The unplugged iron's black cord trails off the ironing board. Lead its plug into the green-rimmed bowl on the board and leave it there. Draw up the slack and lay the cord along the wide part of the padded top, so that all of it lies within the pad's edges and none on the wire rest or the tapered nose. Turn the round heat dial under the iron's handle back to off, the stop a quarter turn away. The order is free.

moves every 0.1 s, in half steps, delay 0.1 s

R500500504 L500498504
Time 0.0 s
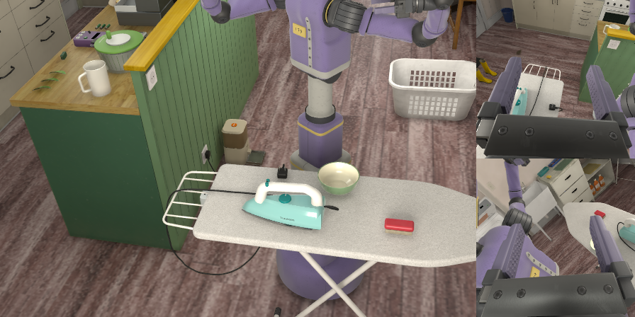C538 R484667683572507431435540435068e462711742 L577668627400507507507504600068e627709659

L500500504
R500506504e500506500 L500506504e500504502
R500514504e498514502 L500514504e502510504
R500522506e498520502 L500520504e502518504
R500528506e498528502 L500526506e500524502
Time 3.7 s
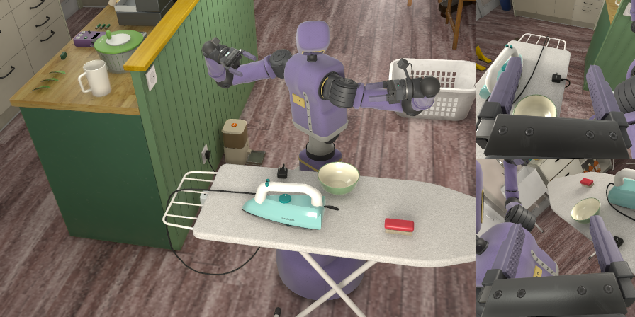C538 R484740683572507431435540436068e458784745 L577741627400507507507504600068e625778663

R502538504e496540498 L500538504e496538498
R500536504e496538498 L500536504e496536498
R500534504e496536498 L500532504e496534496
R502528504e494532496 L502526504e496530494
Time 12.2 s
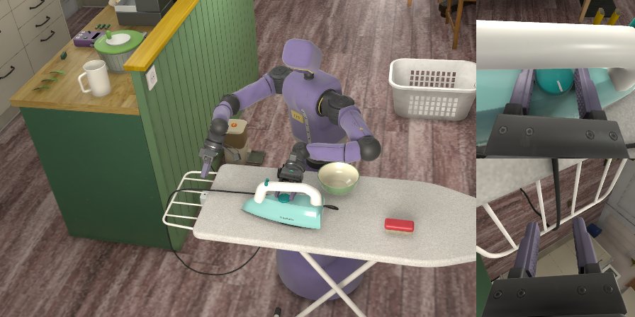C538 R436820634463580454489446416034e462794711 L506809586464534413408499538040e578788618

L503500501500460500500
L504500503500458500500e430494498
L504500503500458500500e430482503
L502500504499462498500e438480506
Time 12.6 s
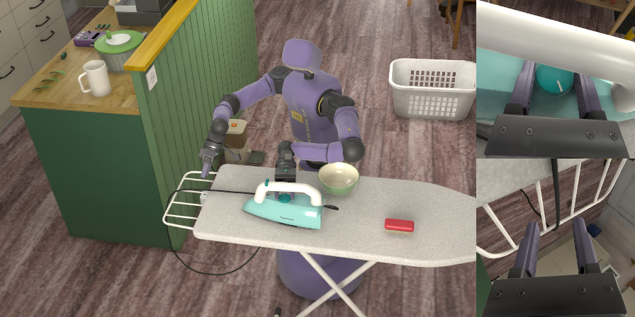C538 R437820634463580454489446416034e462794711 L506809586492534406400499508040e564787617

L502500504501470497500e448486508
L502500504502478499500
Le476494505
hold
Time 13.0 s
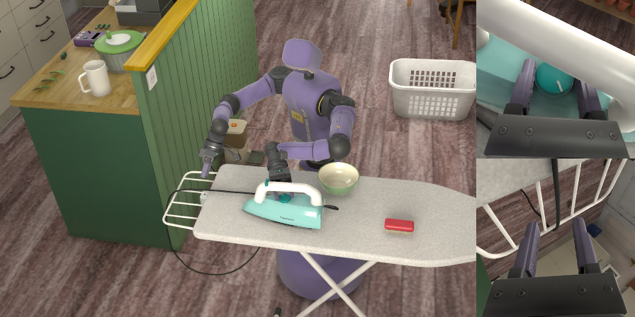C538 R437820634463580454489446416034e462794711 L507809586516534407401499483040e554783618

hold
L501500502499500498511
hold
hold
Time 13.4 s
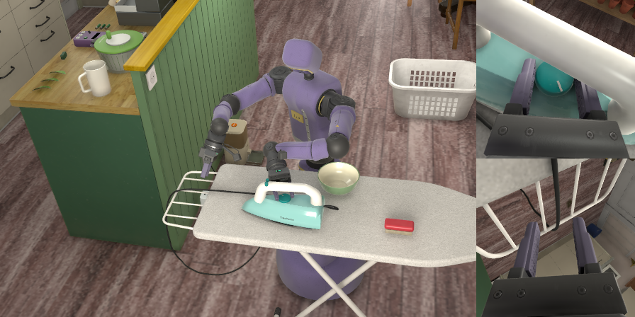C538 R437820634463580454489446416034e462794711 L507809586516534407401500483040e554783618

hold
hold
L502498504
L502498504500502500500
L500498504500510500500
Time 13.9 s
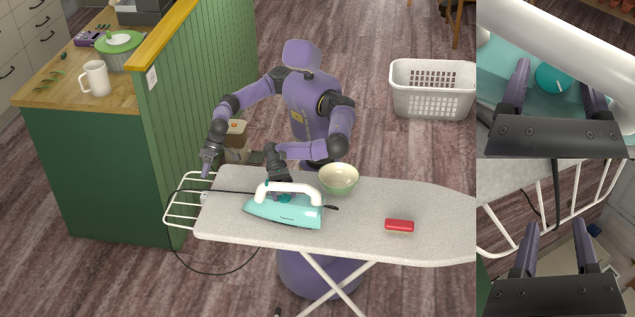C538 R436820634463580454489446416034e462794711 L507809586516534407401500483051e553783618

L499498503500522500500e521494497
L500498500501536502500
L499498503500546500500
L499498503500550500500
